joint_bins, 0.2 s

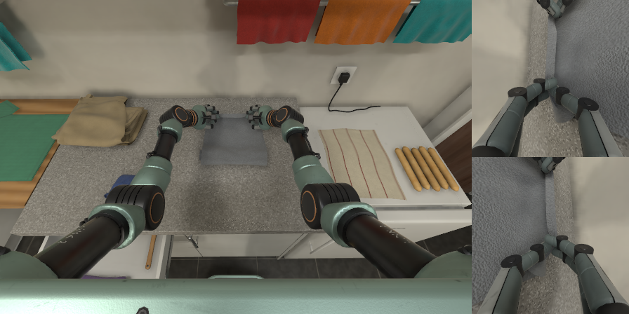R joints 37 -7 47 32 -42 -26, 751 -60 193, 65 47 -60, 68 0 73, 0, tips 0 -6 145, 12 -1 145, -12 8 146. L joints 37 -4 49 35 -44 -28, 752 85 195, 65 -47 -60, -68 0 -73, 0, tips 0 5 145, 12 2 144, -12 -8 147. Torso joints 840. Base. Head 0 56. Camera 125 0 829, 55 0 -83, 0 -100 0

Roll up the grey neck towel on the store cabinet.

136 129 111 135 136 121 0 128 128 128 128 128 128 128 128 128 136 129 111 135 135 120 0 128 128 128 128 128 128 128 128 128 128 128 128 128 128 128
